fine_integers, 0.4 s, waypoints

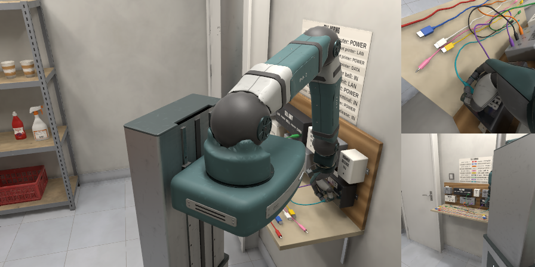R 140 497 951, 52 -13 -85, -64 60 -48, 0, tips 17 36 106, 19 55 108, 6 44 63. Base. Camera 341 -522 1664, -53 74 -41, 82 57 -3
13989,49741,95076,-11396,24104,-4944,0,1704,3626,10553,1866,5534,10795,627,4450,6347,0,0,0

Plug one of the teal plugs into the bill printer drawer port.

14038,50020,95276,-11409,23829,-4402,0,1892,5058,9704,2186,4064,9861,625,4452,6338,81,0,-4
